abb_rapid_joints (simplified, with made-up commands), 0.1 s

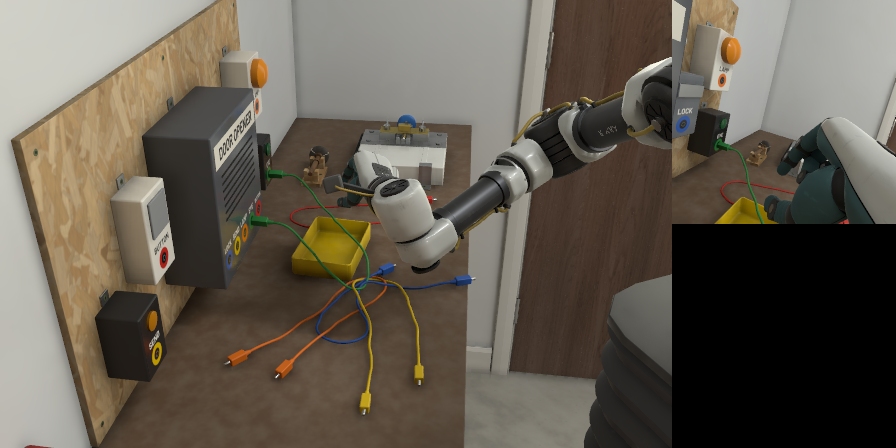R joints -25 59 110 -20 -109 134, 277 -626 158, 19 -69 -69, -40 -70 59, 12, tips 15 28 124, 16 66 126, 7 43 74, -10 40 66, -22 39 59. Torso joints 388. Base. Camera 656 391 700, -29 -82 -49, -94 35 -2
MoveAbsJ [-24.8,58.6,110.3,-20.4,-108.7,133.9], v10, fine, tool0;
g_MoveTo 12.1;
Set_thumb [15.3,27.7,124.4];
Set_index [15.6,66.3,125.8];
Set_middle [6.5,43.3,73.6];
Set_ring [-9.5,39.8,65.6];
Set_little [-21.6,38.8,59.4];
Set_torso [388.2];
Set_base [0.0,0.0,0.0];

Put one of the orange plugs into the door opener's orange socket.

MoveAbsJ [-19.7,51.8,115.9,-20.2,-108.0,123.4], v300, fine, tool0;
g_MoveTo 12.3;
Set_thumb [15.2,27.9,124.4];
Set_index [15.5,66.1,125.7];
Set_middle [6.5,43.3,73.8];
Set_ring [-9.5,40.0,65.4];
Set_little [-21.5,38.8,59.5];
Set_base [0.0,-0.1,0.0];
